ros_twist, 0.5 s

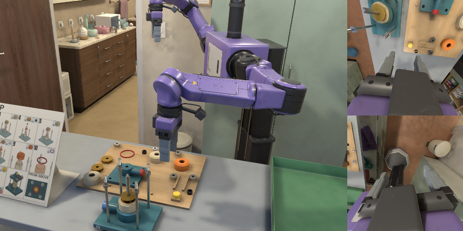R 359 -225 399, 0 0 -100, 0 -100 0, 94. L 414 513 197, 1 2 -100, -48 -87 -2, 53. Base. Camera 552 1303 676, -17 -90 -41, -98 18 3

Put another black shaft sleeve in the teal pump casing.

right_twist: {linear: {x: 0.000, y: 0.000, z: 0.000}, angular: {x: 0.00, y: 0.00, z: 0.00}}
right_gripper: {position: 0.094}
left_twist: {linear: {x: -0.120, y: -0.050, z: -0.178}, angular: {x: 0.00, y: 0.00, z: 0.12}}
left_gripper: {position: 0.053}
cmd_vel: {linear: {x: 0.000, y: 0.000}, angular: {z: 0.000}}
